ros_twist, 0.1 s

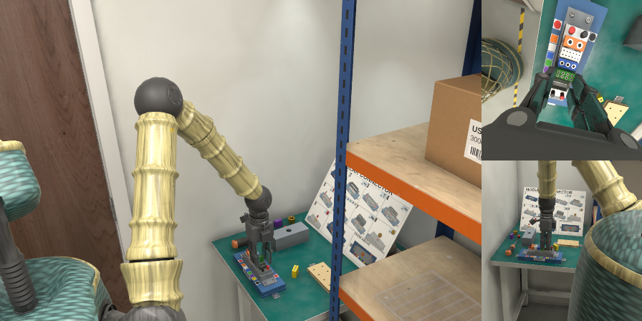R 558 -508 89, 0 0 -100, 34 -94 0, 31. Camera -611 -378 1009, 90 -6 -43, -10 -99 -6

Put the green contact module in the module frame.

twist: {linear: {x: -0.001, y: 0.000, z: -0.018}, angular: {x: 0.00, y: 0.00, z: 0.00}}
gripper: {position: 0.000}
